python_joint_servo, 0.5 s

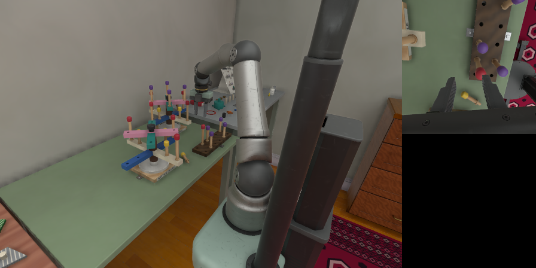R joints 53 30 18 85 -10 67 47, 471 -359 196, 0 0 -100, -98 -18 0, 40. Torso joints 464. Base. Camera -98 526 618, 48 -75 -46, -83 -55 4
arm.servo_j([0.918, 0.523, 0.321, 1.479, -0.170, 1.169, 0.820])
arm.gripper.move(0.040)
torso.move(0.464)
base.move(0.000, 0.000, 0.000)

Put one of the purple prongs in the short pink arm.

arm.servo_j([0.983, 0.594, 0.299, 1.518, -0.191, 1.060, 0.679])
